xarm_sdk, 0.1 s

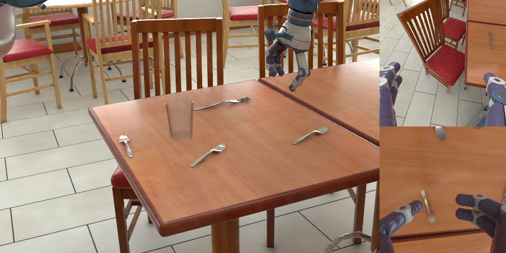R 558 -560 908, 2 24 -97, 62 76 20, 48, tips 0 -39 139, 12 26 131, -12 26 131. L 637 236 1074, 61 -45 -65, -60 -80 -2, 126, tips 0 75 145, 12 -74 147, -12 -74 147. Camera -619 -856 1289, 84 39 -38, 41 -91 -5
right.set_servo_cartesian([558.3, -560.1, 908.1, 168.5, -7.9, 142.2])
right.set_gripper_position(322)
right.move_thumb(0.0, -39.2, 138.6)
right.move_index(11.5, 25.6, 130.8)
right.move_middle(-11.5, 25.6, 130.8)
left.set_servo_cartesian([637.3, 235.9, 1073.6, -178.6, -49.4, -38.2])
left.set_gripper_position(850)
left.move_thumb(0.0, 75.1, 145.5)
left.move_index(11.5, -74.1, 146.5)
left.move_middle(-11.5, -74.1, 146.5)

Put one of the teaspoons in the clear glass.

right.set_servo_cartesian([552.9, -587.2, 885.7, 176.2, -2.0, 149.9])
right.set_gripper_position(228)
right.move_thumb(0.0, -28.2, 129.6)
right.move_index(11.5, 20.6, 130.8)
right.move_middle(-11.5, 20.6, 130.8)
left.set_servo_cartesian([637.0, 235.4, 1073.6, -178.6, -49.4, -38.2])
